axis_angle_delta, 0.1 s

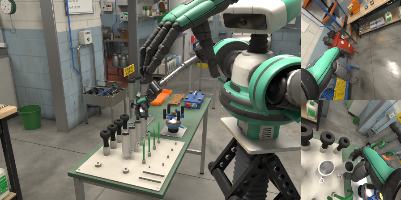R 368 -576 152, -1 0 -100, 54 -84 0, 50, tips 15 14 124, 24 79 125, 6 79 125, -10 40 66, -21 39 59. L 382 458 668, 0 1 -100, -100 0 0, 96, tips 15 12 123, 21 -106 124, 4 -106 125, -13 -107 122, -28 -104 102. Base. Camera 486 902 780, -11 -94 -34, -99 11 -1

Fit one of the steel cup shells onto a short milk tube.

right position: 0.0 0.1 -1.4; rotation: -0.34 -0.62 0.71 0.1; gripper: 5.0; thumb: 0.0 0.0 0.0; middle: 0.0 0.0 0.0; ring: 0.0 0.0 0.0; little: 0.0 0.0 0.0
left position: -0.1 0.0 0.0
base: 0.0 0.0 0.0
